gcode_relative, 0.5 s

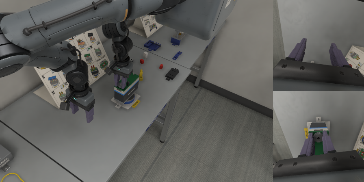R 243 57 147, 0 1 -100, 99 15 0, 25. L 243 312 173, 0 0 -100, 100 0 0, 65. Base. Camera -190 706 858, 34 -64 -69, -84 -54 8

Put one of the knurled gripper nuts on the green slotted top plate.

T1 G91 G1 X0.3 Y0.2 Z-0.2 A0.0 B0.0 C-64.3 S16.0
